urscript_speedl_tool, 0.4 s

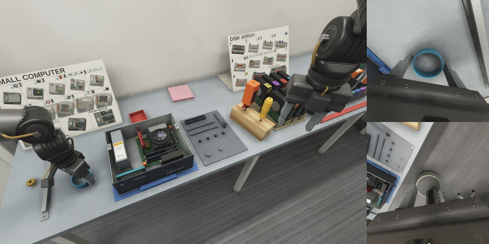R 289 339 316, 0 100 0, 93 0 -36, 56. L -381 634 308, 0 100 0, -92 0 38, 84. Base. Head -3 47. Camera 647, 0 73 68, 100 0 0

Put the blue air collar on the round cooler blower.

speedl(in_tool([0.000, 0.000, 0.000, 0.00, 0.00, 0.00]), a=5) # right
rq_move(126) # right
speedl(in_tool([0.000, 0.000, -0.001, 0.00, 0.00, 0.00]), a=5) # left
rq_move(110) # left
set_base([0.000, 0.000, 0.000])
set_head([0.00, 0.00])
